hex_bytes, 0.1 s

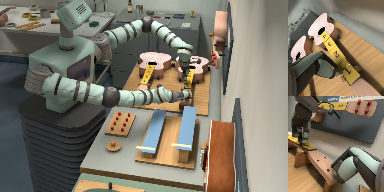R 235 877 1537, 32 75 58, 92 -40 2, 0, tips 17 37 67, 14 41 105, 5 37 62. L 244 846 1681, -3 94 -33, -9 -33 -94, 0, tips 16 -34 105, 14 -45 105, 5 -38 54. Base. Camera 934, 1 49 87, 100 -2 0

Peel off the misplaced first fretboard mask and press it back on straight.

800800800800800800FFF800800800800800800800800800800800800800800800FFF800800800800800800800800800800800800
